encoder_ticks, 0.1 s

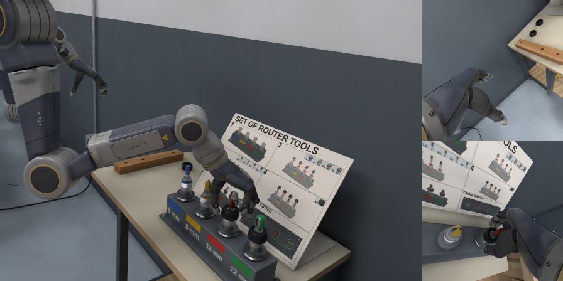R joints 60 18 -21 96 13 -76 -10, 438 -474 132, -1 0 -100, 90 -44 -1, 48, tips 15 16 124, 24 78 125, 6 78 126, -10 41 64, -21 40 58. L joints 19 15 24 120 25 -109 -41, 383 339 219, 0 0 -100, -98 19 0, 96, tips 15 12 123, 21 -106 124, 4 -106 125, -13 -107 122, -28 -104 102. Torso joints 680. Base. Camera -28 -929 529, 61 72 -34, 78 -61 11
2725,2251,1806,3135,2198,1184,1931,48,15,16,124,24,78,125,6,78,126,-10,41,64,-21,40,58,2268,2217,2320,3413,2333,808,1579,96,15,12,123,21,-106,124,4,-106,125,-13,-107,122,-28,-104,102,680,0,0,2048

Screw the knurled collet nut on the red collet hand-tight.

2802,2329,1783,3041,2440,1116,1591,48,15,16,124,24,78,125,6,78,126,-10,41,65,-21,39,59,2268,2219,2320,3414,2333,806,1580,96,15,12,123,21,-106,124,4,-106,125,-13,-107,122,-28,-104,102,679,0,0,2048
